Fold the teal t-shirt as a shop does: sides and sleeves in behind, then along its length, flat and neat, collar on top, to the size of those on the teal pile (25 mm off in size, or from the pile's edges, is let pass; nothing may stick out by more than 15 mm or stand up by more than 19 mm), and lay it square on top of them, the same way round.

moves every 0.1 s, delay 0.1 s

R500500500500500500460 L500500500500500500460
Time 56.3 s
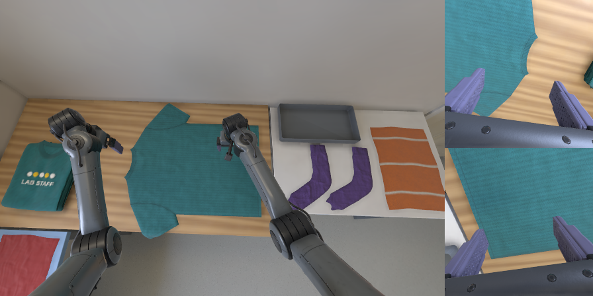C569 R512704328500600500400500503094e546636245 L392681318500600500400500503094e423642235 E502569

R503500499500498500460 L503501500501499500460
R507500497500495500460 L508502501501497501460
R510500495500492500500 L512504502502495501500
R512500495500490500500 L513504502503494501500e500501496
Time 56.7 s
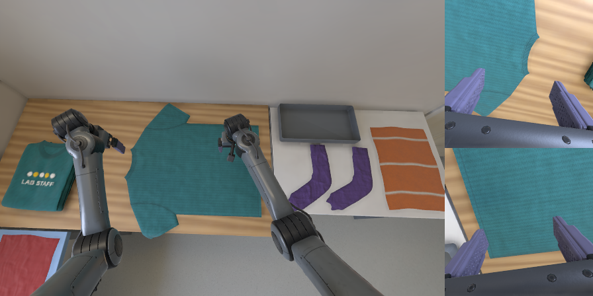C569 R515704327500600500400500496080e548637243 L395682318499600502400499499086e424643234 E502569

R512499494500489500462 L514505502503493501460
R513499494500489500500 L515506502503493502470
R516500493500488500500 L518506502503492502500
R517500493500487500500 L519506503503491501500
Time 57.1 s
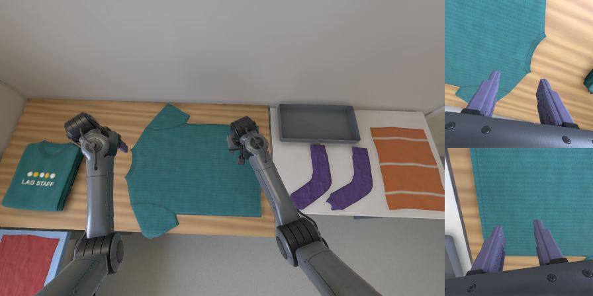C569 R521704324500600500402500479042e551640240 L402685319496600506401497488053e425644232 E502569

R517499493500486500500 L520506503503491501500
R518499492500485500500 L520507503504491502500
R519500491500484500500 L521508502504491502500
R519500491499484500500 L522507503504491502500
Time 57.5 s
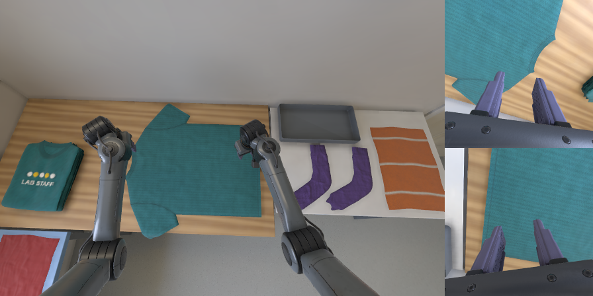C569 R528704321500600500408500460042e554642236 L409687320493599510403496475041e426645230 E502569

R520499492500484500500 L523507504505490502500
R520499491500483500500 L524507503505489502500
R521500490500483499500 L524508502504489502500
R520500491500483500500 L523507504504489502500
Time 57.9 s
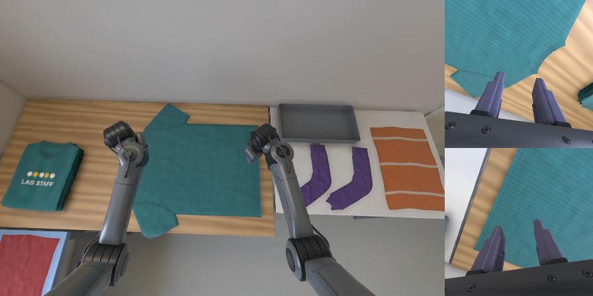C569 R538703317500600500424500435042e558644230 L421691322487598516409494458041e428645228 E502569

R520499492500483500500 L523507504505489502500
R521499491500483500500 L523508503505490503500
R521499491499483500500 L523508502504490503500
R520499491499483500500 L522507503504490502500
